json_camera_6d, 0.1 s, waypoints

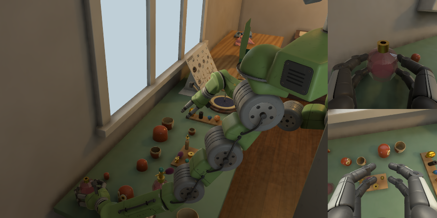R 117 11 1391, -49 53 69, 56 -41 72, 27, tips 18 -21 147, 18 22 146, -18 21 147, -18 -21 147. L -319 338 1213, -55 -15 82, 82 -28 50, 61, tips 19 39 146, 18 -39 146, -18 -38 146, -18 39 146. Base. Camera 1766, 2 -86 -51
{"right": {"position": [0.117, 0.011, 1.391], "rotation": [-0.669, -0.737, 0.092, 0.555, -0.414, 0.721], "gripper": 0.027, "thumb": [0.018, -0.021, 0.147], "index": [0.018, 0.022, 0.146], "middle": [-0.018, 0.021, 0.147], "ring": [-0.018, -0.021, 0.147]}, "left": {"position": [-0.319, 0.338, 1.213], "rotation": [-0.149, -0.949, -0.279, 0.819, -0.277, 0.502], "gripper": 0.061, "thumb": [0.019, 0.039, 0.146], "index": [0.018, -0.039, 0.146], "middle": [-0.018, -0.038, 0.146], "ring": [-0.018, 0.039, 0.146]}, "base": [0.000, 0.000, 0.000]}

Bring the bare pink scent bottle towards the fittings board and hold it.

{"right": {"position": [0.118, 0.012, 1.390], "rotation": [-0.659, -0.746, 0.100, 0.565, -0.403, 0.720], "gripper": 0.026, "thumb": [0.018, -0.022, 0.147], "index": [0.018, 0.021, 0.146], "middle": [-0.018, 0.021, 0.147], "ring": [-0.018, -0.022, 0.147]}, "left": {"position": [-0.318, 0.304, 1.193], "rotation": [-0.151, -0.945, -0.290, 0.815, -0.285, 0.505], "gripper": 0.045, "thumb": [0.018, 0.015, 0.141], "index": [0.018, -0.005, 0.137], "middle": [-0.018, -0.004, 0.137], "ring": [-0.018, 0.005, 0.137]}, "base": [-0.001, 0.000, 0.000]}
